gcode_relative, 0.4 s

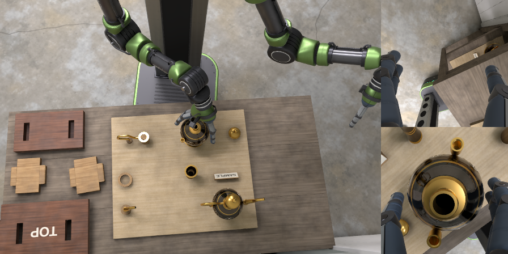R 423 114 99, 34 -17 -93, -45 -89 0, 126, tips 0 -75 146, 12 73 147, -12 73 147. L 304 701 162, 5 12 -99, 91 -42 0, 126, tips 0 75 145, 12 -74 147, -12 -74 147. Base. Camera 769 84 1388, -27 1 -96, -7 100 3

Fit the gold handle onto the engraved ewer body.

T1 G91 G1 X2.8 Y-20.0 Z42.2 A7.5 B0.7 C-1.8 S126.1
